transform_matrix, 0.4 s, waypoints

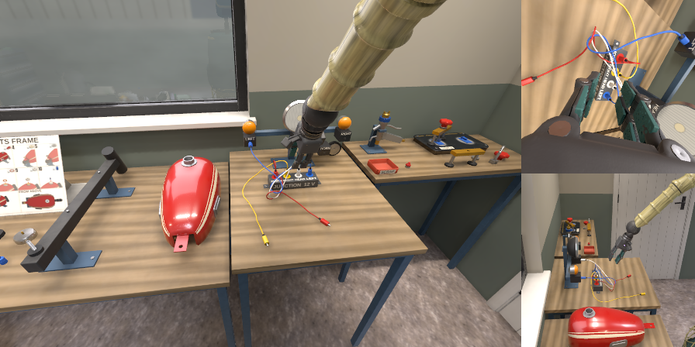R 805 -109 193, 46 10 -88, 87 16 47, 39. Camera 138 3 592, 82 2 -57, 2 -100 0
matrix: -0.188 0.868 0.459 0.805 0.982 0.160 0.100 -0.109 0.013 0.470 -0.883 0.193; gripper: 0.039

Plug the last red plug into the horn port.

matrix: 0.303 0.898 0.318 0.753 0.942 -0.332 0.039 -0.152 0.141 0.288 -0.947 0.163
